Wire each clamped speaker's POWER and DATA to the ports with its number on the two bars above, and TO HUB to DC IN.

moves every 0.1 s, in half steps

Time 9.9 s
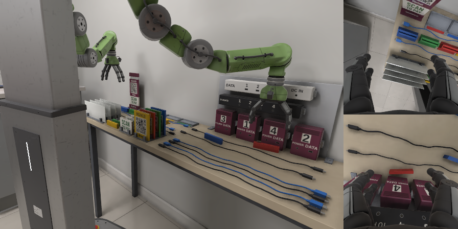C515 R602556449502600503416500554116t518434646i518566647m482566647r482434647e524492436 L406533597500600502589501455126t518574647i518426647m482426647r482574647e392498526

R498544498e500544502 L496546498e500544500
R498540498e502542502 L496542498e500542502
R498540500e502542502 L496542498e500542502
R496540500e502544502 L498540496e500542502
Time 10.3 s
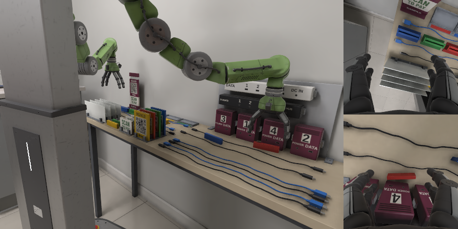C515 R602566449502600503416500554116t518434646i518566647m482566647r482434647e524502436 L405543597500600502589501455126t518574647i518426647m482426647r482574647e392508526

R498538500e502542502 L498540498e502542502
R498540498e502542502 L498540498e502542502
R498536498e502542502 L498536498e500540504
R498522498e502536502 L498524498e503532506
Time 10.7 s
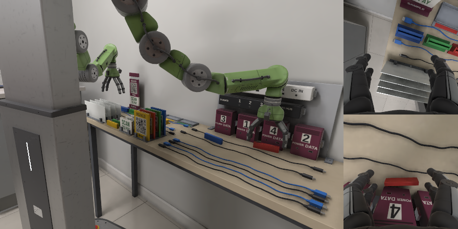C515 R602574449502600503416500554116t518434646i518566647m482566647r482434647e524511436 L406550597500600502589501455126t518574647i518426647m482426647r482574647e392517526

hold
hold
hold
hold
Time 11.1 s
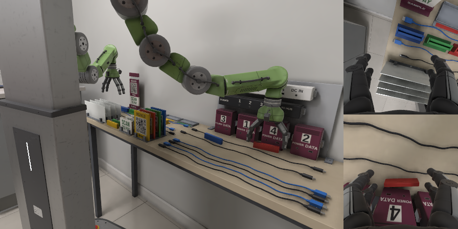C515 R602575448502600503416500553116t518434646i518566647m482566647r482434647e524513436 L406552597500600502589501455126t518574647i518426647m482426647r482574647e392519526

hold
R501506508500498500500
R503514514
R505520514
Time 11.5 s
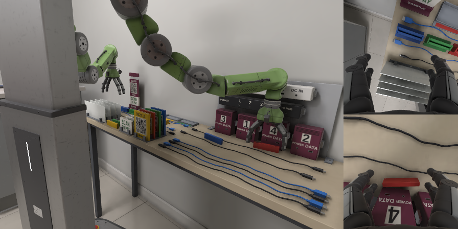C515 R603577450502600503415500553116t518434646i518566647m482566647r482434647e525513437 L406552597500600502589501455126t518574647i518426647m482426647r482574647e392519526

R503522510
R500522504 L498498498
R498516500
R498508500
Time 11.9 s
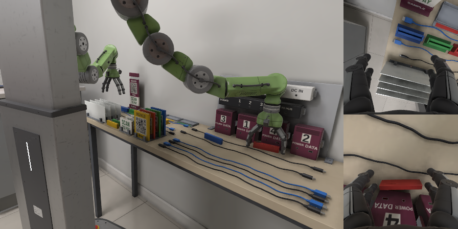C515 R603581451502600503415500553116t518434646i518566647m482566647r482434647e526513438 L406552597500600502589501455126t518574647i518426647m482426647r482574647e392519526

hold
hold
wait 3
R498494498
R498492498
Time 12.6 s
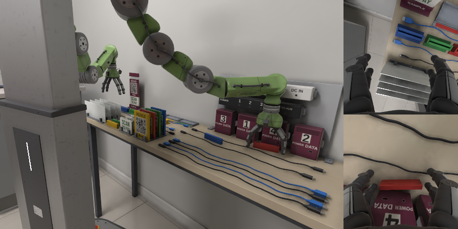C515 R603581452502600503415500553116t518434646i518566647m482566647r482434647e526513438 L406552597500600502589501455126t518574647i518426647m482426647r482574647e392519526

hold
hold
hold
Rt500507501i500495500m500495500r500505500
Rt500512501i500490500m500490500r500510500
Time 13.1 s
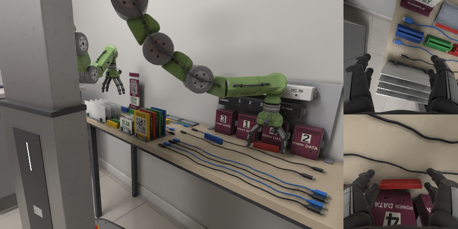C515 R603581452502600503415500553109t518438647i518563647m482563647r482437647e526513438 L406552597500600502589501455126t518574647i518426647m482426647r482574647e392519526

Rt500510500i500493500m500493500r500507500
Rt500502500i500496501m500496501r500504501
Rt500503501i500492502m500492502r500508502
Rt500506501i500488502m500487502r500512502
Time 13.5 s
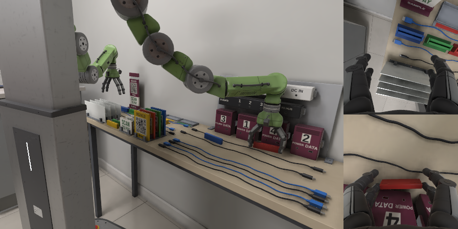C515 R603581452502600503415500553096t518444647i518556648m482557648r482443648e526512438 L406552597500600502589501455126t518574647i518426647m482426647r482574647e392519526

Rm500488501r500512501
Rt500506500i500492500m500487501r500513501
Rm500487500r500513500
hold
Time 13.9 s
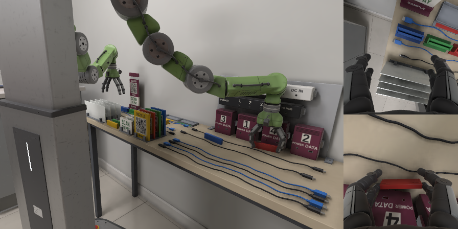C515 R603581451502600503415500553076t518452648i518544649m482556647r482444647e526512438 L406552597500600502589501455126t518574647i518426647m482426647r482574647e392519526

hold
Rt500494499i500510498m500497499r500503499
hold
Rm500496499r500504499
Rm500495500r500505500
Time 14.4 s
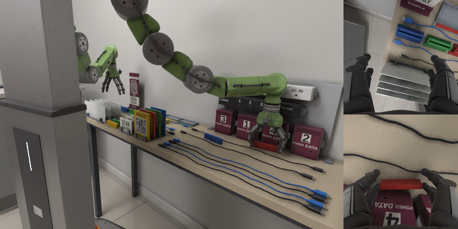C515 R603581451502600503415500553090t518447647i518553647m482557646r482443646e526513438 L406552597500600502589501455126t518574647i518426647m482426647r482574647e392519526

hold
Rm500494501r500506501
R496496498m500493501r500507501
R496492496500502500500
R495492494500508500500m500492501r500508501
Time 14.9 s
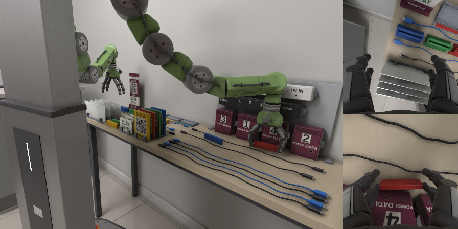C515 R603580451502600503415500553092t518446647i518554647m482557646r482443646e526513437 L406552597500600502589501455126t518574647i518426647m482426647r482574647e392519526

R495496490500516500500
R495500488500518500500m500491501r500509501
R495502492500514500500
R498502496m500490501r500510501
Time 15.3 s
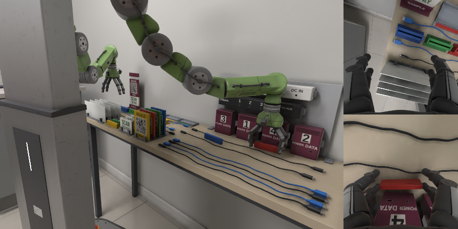C515 R603580449502600503422500562092t518446647i518554647m482557646r482443646e525513437 L406552597500600502589501455126t518574647i518426647m482426647r482574647e392519526

R498500498
Rm500489501r500511501
hold
Rm500488501r500512501
hold
Rm500487501r500513501
R498500498t500493500i500507500m500494502r500506502
Rt500489500i500510500m500499503r500501503
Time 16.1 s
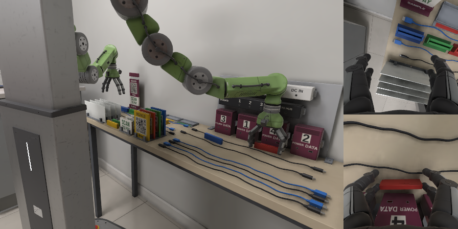C515 R603581449502600503422500563099t518443647i518557647m482557647r482443647e525513437 L406552597500600502589501455126t518574647i518426647m482426647r482574647e392519526

R498500498m500500503r500500503
Rm500501502r500499502
Rm500502501r500498501
R498496500m500503500r500497500
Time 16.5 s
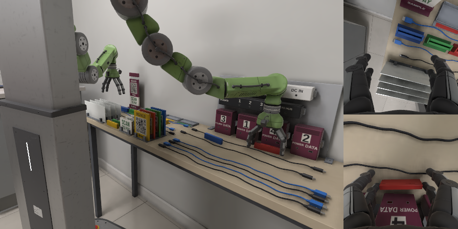C515 R603581449502600503422500563112t518436647i518563647m482559649r482441649e525513437 L406552597500600502589501455126t518574647i518426647m482426647r482574647e392519526

R498490500m500505498r500495498
R498478500
R496464500m500503498
R498454500r500498499
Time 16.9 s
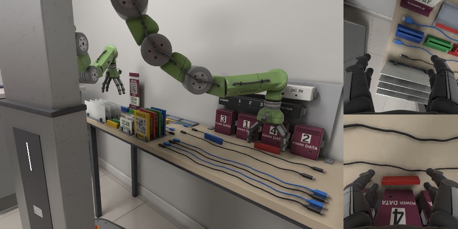C515 R603576449502600503422500563112t518435647i518564647m482563647r482437647e525513437 L406552597500600502589501455126t518574647i518426647m482426647r482574647e392519526

R498462498
R498478498
hold
hold
hold
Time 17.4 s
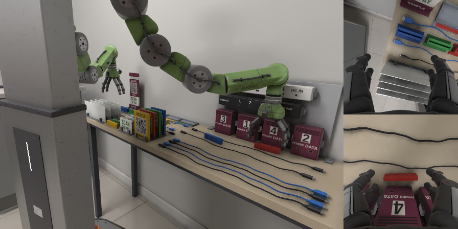C515 R603572449502600503422500563112t518435647i518564647m482564647r482436647e525512437 L406552597500600502589501455126t518574647i518426647m482426647r482574647e392519526

R470492503500488500500t500507500i500495500m500495500r500505500
R438486505500474500500t500512500i500489500m500489500r500511500
R409484514498460500500t500512500i500488500m500488500r500511500
R396484525498450502500i500488500m500488500r500511500
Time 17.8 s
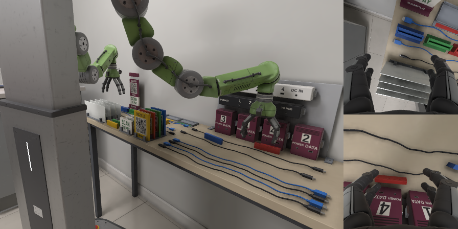C515 R592570451502600502412501548092t518446647i518554647m482555647r482445647e515518436 L406552597500600502589501455126t518574647i518426647m482426647r482574647e392519526

R395492541498446502500t500504500i500488498m500488498r500512499
R405500557498444502500t500504500i500488494m500488494r500512496
R411504564500442502500t500506499i500487488m500487488r500512490
R413506566500442502500t500508497i500488486m500487486r500513485
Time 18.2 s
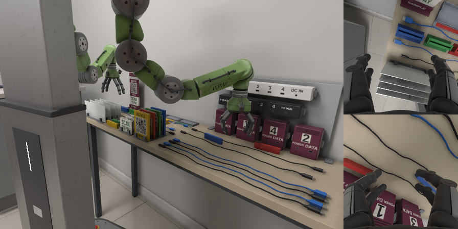C515 R571569462501600502400501509070t518452647i518538641m482538641r482460642e499523438 L405552597500600502589501455126t518574647i518426647m482426647r482574647e392519526

R413506566500442502500t500509494i500489490m500489490r500511488
R416506570500444502500t500509490i500490495m500490495r500510493
R423510579500444502500t500510487i500490498m500491498r500510498
R433514588500444502500t500511490i500495500m500495500r500505500
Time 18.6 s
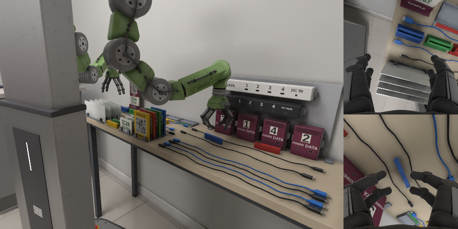C515 R554571478500600501406500467044t518465636i518525631m482525631r482474631e488525439 L405552597500600502589501455126t518574647i518426647m482426647r482574647e392519526

R440516596502444502500t500509495i500495500m500495500r500505500
R446518599502448502500t500507498i500496500m500496500r500505500
R456522590502458500500t500507499i500497500
R466528575502468500500t500506500
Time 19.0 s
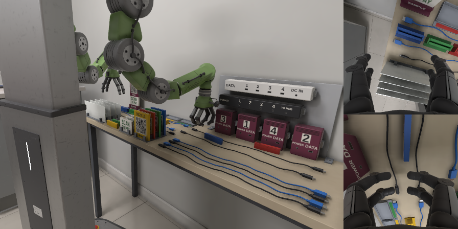C515 R542575498499600500424499435028t518476631i518520630m482520630r482480631e487525445 L405552598500600502589501455126t518574647i518426647m482426647r482574647e392519526

R480532550502480502500r500501500
R490532525502490502500t500499500i500499500m500499500r500501500
R497522506t500501498i500495498m500495498r500504498
R500508500t500502500i500499500m500500501r500499500
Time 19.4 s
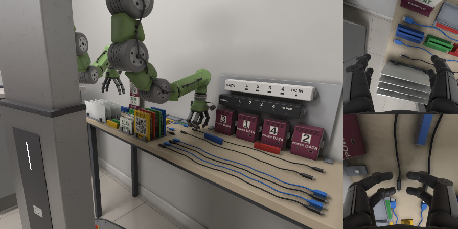C515 R539582506498600500432499427024t518478630i518518630m482518630r482482630e488526449 L405552598500600502589501455126t518574647i518426647m482426647r482574647e392519526

Ri500501500m500501500r500499500
Rm500502501r500498501
hold
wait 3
R502500498
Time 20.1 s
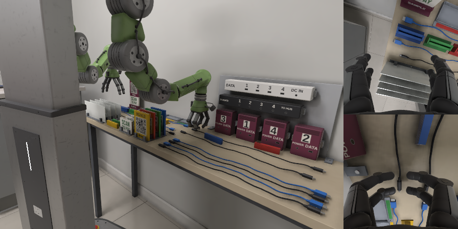C515 R539582506498600501431499427023t518481631i518519630m482519631r482481630e488526448 L405552598500600502589501455126t518574647i518426647m482426647r482574647e392519526

hold
hold
hold
R500502498
R502506498500502498500
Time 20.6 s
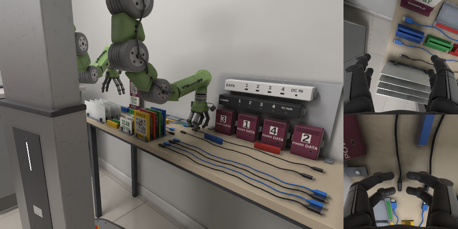C515 R539582505498600501431499427023t518481631i518519630m482519631r482481630e488526448 L405552598500600502589501455126t518574647i518426647m482426647r482574647e392519526

R504506500500504498500
R504506502
R502508500
R500510498
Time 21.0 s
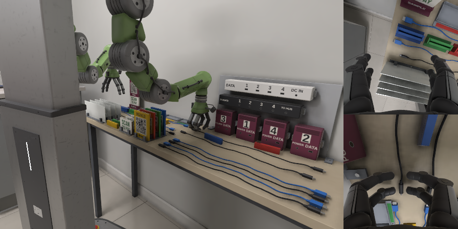C515 R540584506499600501430500429023t518481631i518519630m482519631r482481630e488526449 L405552598500600502589501455126t518574647i518426647m482426647r482574647e392519526

R500514498
R500516498
R498514498
R498510498
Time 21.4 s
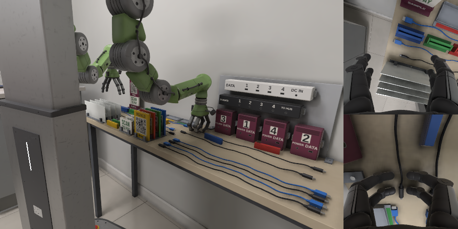C515 R540588506499600501430500429023t518481631i518519630m482519631r482481630e488527449 L405552598500600502589501455126t518574647i518426647m482426647r482574647e392519526

hold
R500502498
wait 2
Rt500503500i500498500m500497500r500503500
Rt500505500i500496500m500495500r500505500
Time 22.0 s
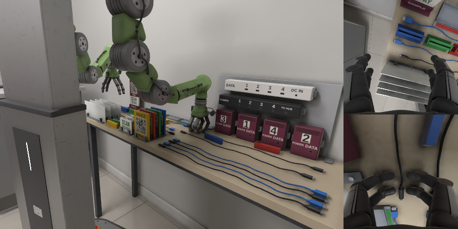C515 R540588506499600501430500429020t518483630i518518630m482518631r482482631e488527449 L405552598500600502589501455126t518574647i518426647m482426647r482574647e392519526

hold
Rt500503500i500496500m500495500r500505500
Rt500502501i500496501m500495500r500505500
Rt500502501i500496501m500495500r500505500
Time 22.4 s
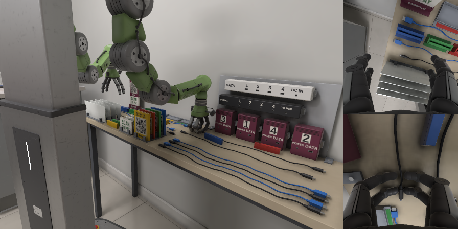C515 R540588506499600501430500429011t518487630i518513630m482512631r482487631e488527449 L405552598500600502589501455126t518574647i518426647m482426647r482574647e392519526

Rt500503500i500496500m500501500r500499500
Rt500504500i500495500m500501500r500499500
Rt500504500i500495500
Rt500504500i500495500
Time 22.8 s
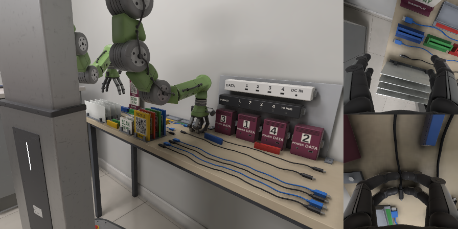C515 R540588506499600501430500429002t518491630i518509630m482513631r482486631e488527449 L405552598500600502589501455126t518574647i518426647m482426647r482574647e392519526

Rt500504500i500495500
Rt500504500i500495500
Rt500504500i500497500
Rt500503497i500493496m500492496r500508496
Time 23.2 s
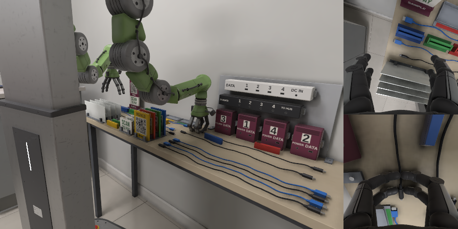C515 R540588506499600501430500429000t518493631i518508632m482513631r482486631e488527449 L405552597500600502589501455126t518574647i518426647m482426647r482574647e392519526

Rt500512491i500480486m500480488r500520488
Rt500518484i500471475m500471478r500529478
Rt500519484i500471474m500471476r500530475
Ri500473476r500530476
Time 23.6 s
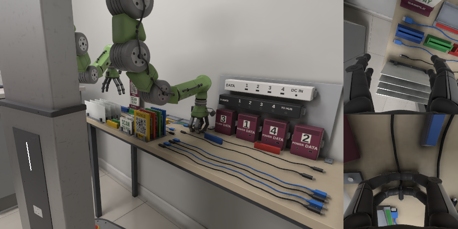C515 R540589506499600501430500429000t518495629i518504629m482510629r482489629e488527449 L405552598500600502589501455126t518574647i518426647m482426647r482574647e392519526

Rm500471477r500529477
hold
hold
R500470496500502500500
R503438490
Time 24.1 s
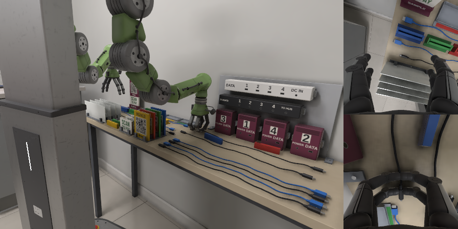C515 R540584505499600501429500429000t518495629i518504629m482510629r482489629e488527448 L405552598500600502589501455126t518574647i518426647m482426647r482574647e392519526

R509418467502506500500
R517414442500512500500
R533426423500524502500
R551446413500538502500
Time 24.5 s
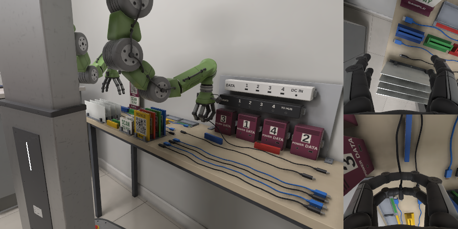C515 R546568493499600503421501439000t518495629i518504629m482510629r482489629e487523444 L405552597500600502589501455126t518574647i518426647m482426647r482574647e392519526

R562466410498548500500
R567480414498552500500
R556492427498556500500
R541504442498556500500
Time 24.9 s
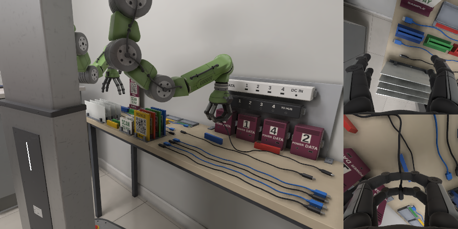C515 R559565476500600502403500475000t518495629i518504629m482510629r482489629e492522441 L406552598500600502589501455126t518574647i518426647m482426647r482574647e392519526

R530508455498556500500
R523510462498556500500
R521512466500558500500
R521514468500556500500
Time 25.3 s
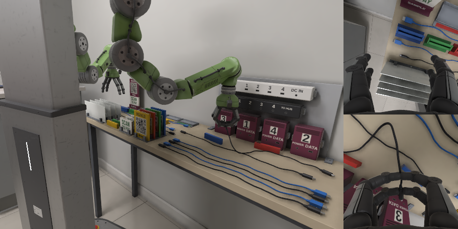C515 R564567468500600502401500517000t518495629i518504629m482510629r482489629e494524439 L405552597500600502589501455126t518574647i518426647m482426647r482574647e392519526

R522518474500556498500
R518524480500556498500
R515530489500556500500
R518534498500554500500
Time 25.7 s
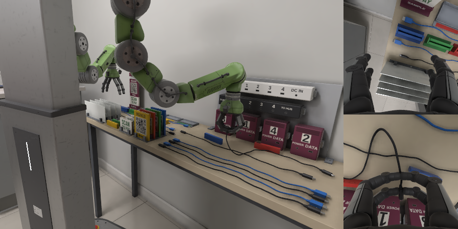C515 R568573465501600502417500556000t518495629i518504629m482510629r482489629e496526438 L405552597500600502589501455126t518574647i518426647m482426647r482574647e392519526

R528540518502542498500
R537542535502526496500
R535534537502512496500
R527522530502504498500
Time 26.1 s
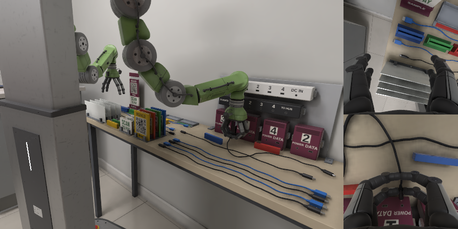C515 R576582472502600502428500569000t518495629i518504629m482510629r482489629e502526442 L406552598500600502589501455126t518574647i518426647m482426647r482574647e392519526

R513508515
R502500504502500498500
hold
hold
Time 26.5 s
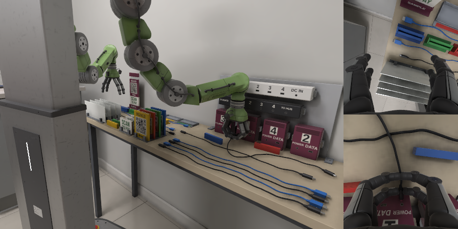C515 R577582473503600503428500569000t518495629i518504629m482510629r482489629e503526442 L405552597500600502589501455126t518574647i518426647m482426647r482574647e392519526

hold
hold
hold
hold
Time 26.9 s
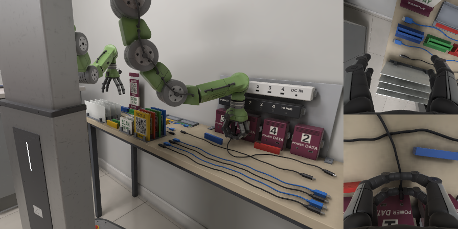C515 R577583473503600503428500569000t518495629i518504629m482510629r482489629e503526442 L406552598500600502589501455126t518574647i518426647m482426647r482574647e392519526

R504494504
R507492509
R507496511
R507500507
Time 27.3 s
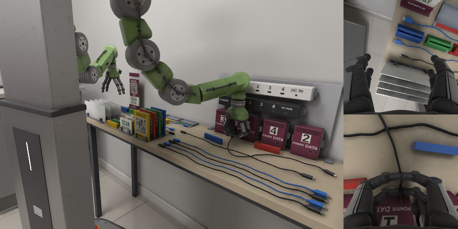C515 R579582475503600503428500569000t518495629i518504629m482510629r482489629e505525444 L405552597500600502589501455126t518574647i518426647m482426647r482574647e392519526

R505502506
R502502504
R502500504502500498500
R504496504
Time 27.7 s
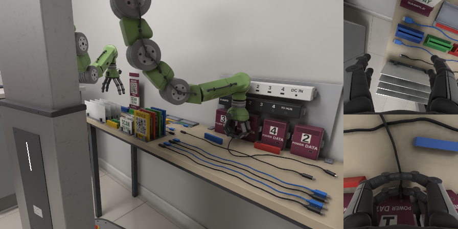C515 R579583476503600503428500569000t518495629i518504629m482510629r482489629e506525444 L406552597500600502589501455126t518574647i518426647m482426647r482574647e392519526

R506496505504500498500
R509496509
R511494511504500496500
R511494511
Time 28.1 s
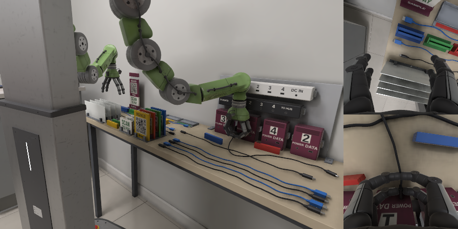C515 R580582477505600505428500569000t518495629i518504629m482510629r482489629e506525444 L405552597500600502589501455126t518574647i518426647m482426647r482574647e392519526

R513494511
R513492511
R511492511
hold
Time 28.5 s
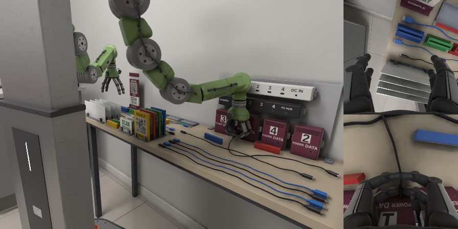C515 R581582478505600505428500570000t518495629i518504629m482510629r482489629e507524444 L405551597500600503589501455126t518574647i518426647m482426647r482574647e392519526

hold
hold
hold
R508494505t500518486m500471478r500529478
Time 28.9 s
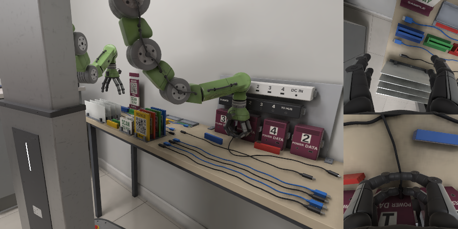C515 R581582478505600506428500570000t518495629i518504629m482510629r482489629e507524444 L405551597500600503589501455126t518574647i518426647m482426647r482574647e392519526

R504494502t500512491i500480485m500478485r500522485
R502494502t500499498i500497496m500493496r500507496
R502494502t500489502i500510501m500505501r500496501
R502494500t500488502i500513502m500507501r500494501
